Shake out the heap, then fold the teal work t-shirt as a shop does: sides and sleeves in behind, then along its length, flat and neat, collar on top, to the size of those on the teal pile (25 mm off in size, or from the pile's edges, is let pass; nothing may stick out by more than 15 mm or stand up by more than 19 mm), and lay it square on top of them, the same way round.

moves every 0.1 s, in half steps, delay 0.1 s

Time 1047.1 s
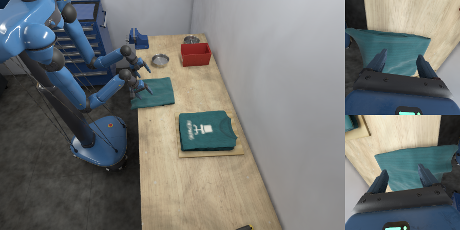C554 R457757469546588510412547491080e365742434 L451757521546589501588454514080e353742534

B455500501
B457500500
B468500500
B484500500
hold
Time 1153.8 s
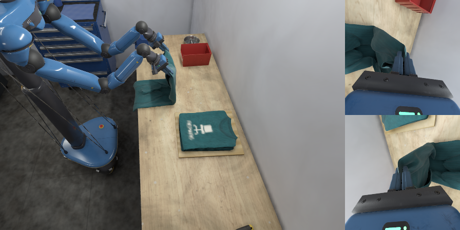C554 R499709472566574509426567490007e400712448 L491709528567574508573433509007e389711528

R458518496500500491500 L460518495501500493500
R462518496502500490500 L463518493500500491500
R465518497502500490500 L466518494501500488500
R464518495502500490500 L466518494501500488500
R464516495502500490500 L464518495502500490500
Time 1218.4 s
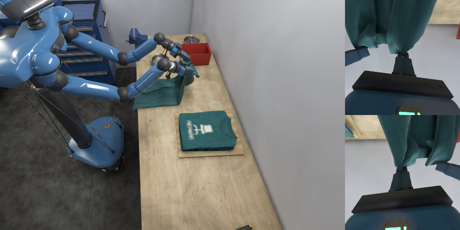C554 R534714487577550540454500589004e425731447 L530714516585550481522500597003e413728531

R521498503 L520500504 B489500500
R520496504 L520498504 B489500500
R519498502 L520498504 B490500500
R516500501 L517498503 B491500500
R514498502 L514498502 B492500500
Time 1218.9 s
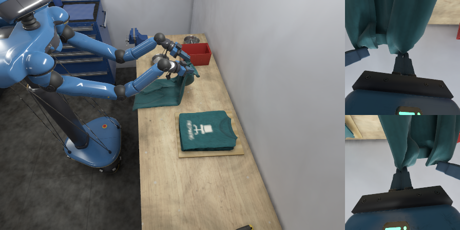C554 R534714486577550540454500589004e422726447 L530714516585550481522500597003e410723530

R512500503 L512500501 B493500500
R510500502 L510498502 B494500500
R510498502 L510500502 B495500500
R507498501 L507500501 B496500500
R504500500 L504500500 B497500500
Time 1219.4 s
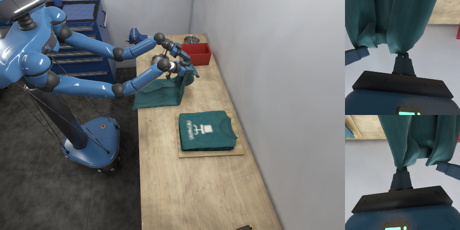C554 R534714486577550540454500589004e420722446 L530714516585550481522499597003e407719530

R503500501 L504498500
hold
hold
R500500500
hold
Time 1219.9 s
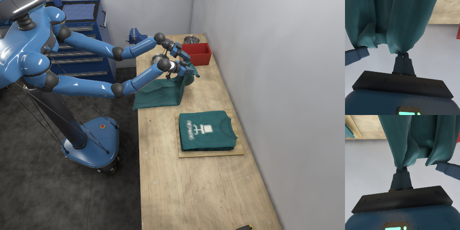C554 R534714486577550540454500589004e419722446 L530714516585550481522499597003e407718530

hold
hold
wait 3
R491494500 L491494500
R482488500 L482488500
R473484500 L473484500
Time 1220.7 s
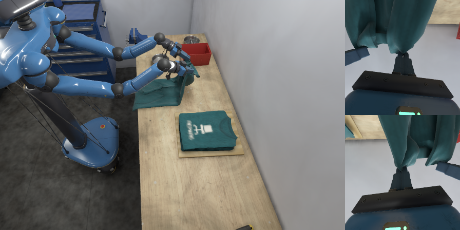C554 R533714486577550540454500589004e419722446 L529714516585550481522500597003e407718530

R466480499 L466480499
R463478498 L463478498
R463480498 L465480497
R465482497 L465482497
R465484497 L463482498
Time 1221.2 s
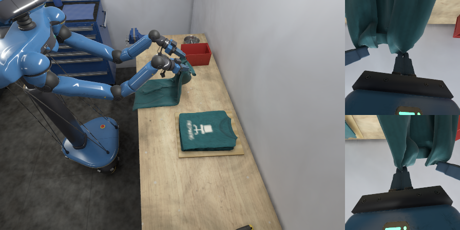C554 R524709486577550540454500589004e417727447 L521709516585550481522499597003e404724530

R462486496 L463484498498500501500
R461484497 L463484498
R462484499 L462484499
R463486498 L463486498
R470488499 L470490497
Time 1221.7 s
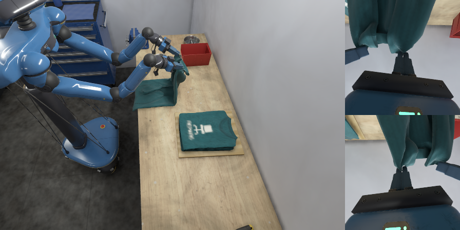C554 R514704485577550540454500589004e414732447 L510704515585550481522500597003e402729530

R479492499 L479494497
R488496499 L490496498
L497498499
hold
hold
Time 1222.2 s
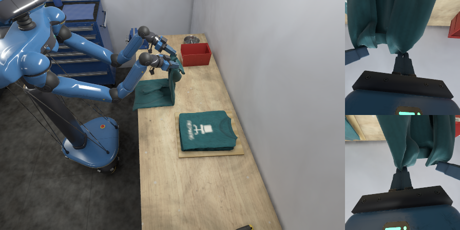C554 R509703485577550540454500589004e413733447 L506703515584550480522500597004e401731529

hold
hold
L498498501
R498498501
L498498501
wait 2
R499498498
hold
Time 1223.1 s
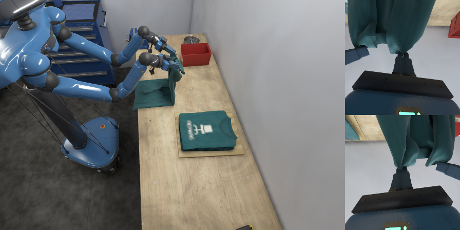C554 R509703485577550540454500589004e413733447 L505703515585550480522500597004e401731529

hold
R496486495501500497500 L496484495501500497500
R490472494502500495500 L490472494499500494500
R480470492505500493500 L480470492498500492500
R472480489505500491500 L472480489497500490500
